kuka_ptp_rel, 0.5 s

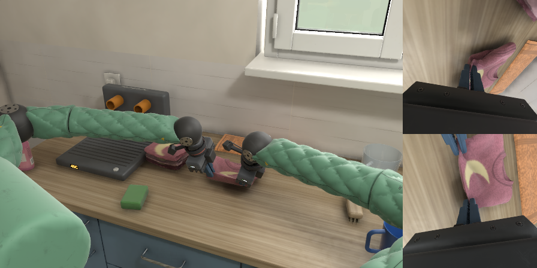R joints 106 41 -104 107 -95 57 -25, 829 -78 49, 39 30 -87, 91 0 41, 3. L joints 103 35 -100 105 -100 67 162, 833 37 49, 40 -17 -90, 91 0 40, 5. Torso joints 512. Camera -114 -372 744, 80 37 -47, 41 -91 -2

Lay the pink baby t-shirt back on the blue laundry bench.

R: PTP_REL {A1 -0.42, A2 0.77, A3 -0.97, A4 2.35, A5 1.54, A6 0.21, A7 1.40}
R: GRIP(0.0)
L: PTP_REL {A1 -0.94, A2 0.57, A3 -0.25, A4 2.40, A5 1.02, A6 0.93, A7 1.54}
L: GRIP(4.0)
